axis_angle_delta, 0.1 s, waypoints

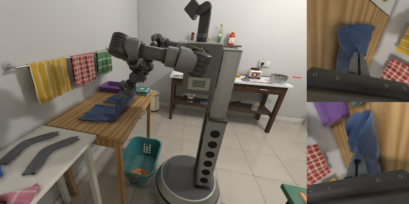R 565 -238 296, 67 -2 -74, -74 2 -67, 3. L 566 94 295, 67 -1 -75, 75 -2 67, 3. Base. Camera 129 993 714, 18 -89 -42, -98 -21 2

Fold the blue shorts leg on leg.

right position: -5.1 -0.8 -5.8; rotation: 0.03 1.00 0.01 4.6; gripper: 0.0
left position: -5.6 -0.8 -5.8; rotation: -0.02 1.00 -0.02 4.4; gripper: 0.0
base: 0.0 0.0 0.0
